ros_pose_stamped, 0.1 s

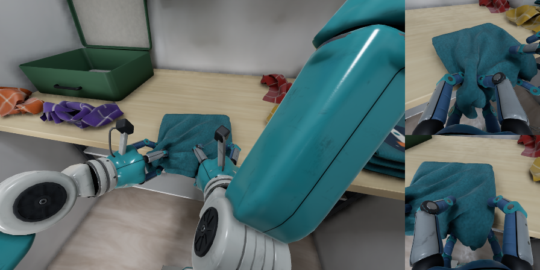R 380 -3 812, 86 9 -50, -27 -74 -61, 76, tips 0 -47 123, 43 0 123, 0 43 123, -43 0 123. L 385 130 811, 76 -44 -47, -6 -78 62, 8, tips 0 13 120, 12 0 121, 0 -9 124, -8 0 124. Base. Head 5 42. Camera 159 7 1092, 74 7 -67, 9 -100 0
right_pose: {position: {x: 0.3798, y: -0.0027, z: 0.8125}, orientation: {x: -0.817, y: 0.286, z: -0.452, w: 0.216}}
right_gripper: {position: 0.0763}
right_thumb: {thumb_x: 0.0000, thumb_y: -0.0466, thumb_z: 0.1234}
right_index: {index_x: 0.0431, index_y: 0.0000, index_z: 0.1230}
right_middle: {middle_x: 0.0000, middle_y: 0.0431, middle_z: 0.1233}
right_ring: {ring_x: -0.0434, ring_y: 0.0000, ring_z: 0.1229}
left_pose: {position: {x: 0.3854, y: 0.1300, z: 0.8109}, orientation: {x: 0.851, y: 0.113, z: 0.408, w: 0.312}}
left_gripper: {position: 0.0081}
left_thumb: {thumb_x: 0.0000, thumb_y: 0.0129, thumb_z: 0.1197}
left_index: {index_x: 0.0121, index_y: 0.0000, index_z: 0.1207}
left_middle: {middle_x: 0.0000, middle_y: -0.0086, middle_z: 0.1239}
left_ring: {ring_x: -0.0083, ring_y: 0.0000, ring_z: 0.1238}
base: {forward: 0.0000, left: 0.0000, turn_left: 0.000}
head: {pan: 0.089, tilt: 0.732}

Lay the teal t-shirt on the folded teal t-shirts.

right_gripper: {position: 0.0679}
right_thumb: {thumb_x: 0.0000, thumb_y: -0.0421, thumb_z: 0.1234}
right_index: {index_x: 0.0381, index_y: 0.0000, index_z: 0.1230}
right_middle: {middle_x: 0.0000, middle_y: 0.0381, middle_z: 0.1233}
right_ring: {ring_x: -0.0384, ring_y: 0.0000, ring_z: 0.1230}
left_pose: {position: {x: 0.3856, y: 0.1299, z: 0.8108}, orientation: {x: 0.851, y: 0.113, z: 0.408, w: 0.312}}
left_gripper: {position: 0.0000}
left_thumb: {thumb_x: 0.0000, thumb_y: -0.0064, thumb_z: 0.1068}
left_index: {index_x: -0.0190, index_y: 0.0000, index_z: 0.0945}
left_middle: {middle_x: 0.0000, middle_y: 0.0295, middle_z: 0.0879}
left_ring: {ring_x: 0.0309, ring_y: 0.0000, ring_z: 0.0865}
base: {forward: -0.0001, left: 0.0000, turn_left: 0.000}
head: {pan: 0.088, tilt: 0.730}
